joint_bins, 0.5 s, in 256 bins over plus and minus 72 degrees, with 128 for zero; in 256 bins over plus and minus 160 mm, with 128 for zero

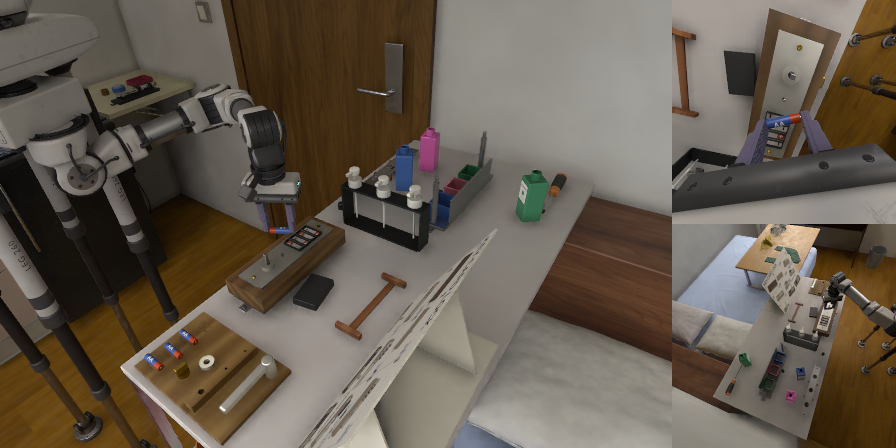R joints -62 97 79 107 80 98 31, 708 68 126, 0 0 -100, -97 -23 0, 46. Torso joints 616. Base. Camera 1146 -582 679, -34 73 -59, 93 37 -7

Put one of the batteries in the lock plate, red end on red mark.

126 121 133 126 136 125 175 83 128 128 128 128
